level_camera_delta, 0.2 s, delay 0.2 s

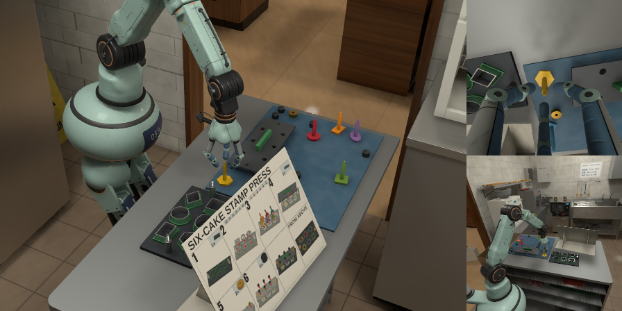R -5 1123 1437, 0 100 0, 91 0 40, 35, tips 0 -25 146, 22 13 146, -22 13 147. Base. Camera 1211, 1 61 79, 100 -2 0

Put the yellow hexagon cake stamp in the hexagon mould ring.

R500522500500500500491t500504499i494496498m507496498
